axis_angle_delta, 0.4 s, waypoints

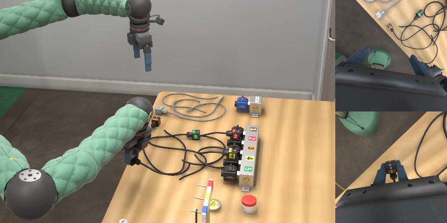R 594 -388 93, -11 23 -97, 89 46 1, 27. L 744 -113 295, 0 0 -100, 0 -100 0, 110. Camera 204 -1808 1148, 30 80 -52, 93 -37 -4

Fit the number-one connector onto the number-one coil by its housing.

right position: 3.2 -3.1 4.8; rotation: -0.01 0.01 -1.00 26.4; gripper: 0.0
left position: 0.1 0.0 -0.1
